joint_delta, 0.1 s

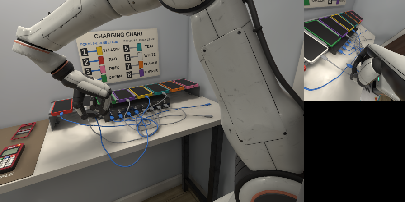R joints -42 17 89 -64 111 96, 522 257 78, 7 9 -99, 8 -99 -8, 0, tips 24 57 155, 26 75 157, 9 64 89, -14 61 79, -31 60 72. Torso joints 310. Base. Camera -71 268 343, 87 -34 -36, -39 -92 -7

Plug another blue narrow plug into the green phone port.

R555501502498493484501t503520488i504482488m500500500r500500500l501500500 B500500500
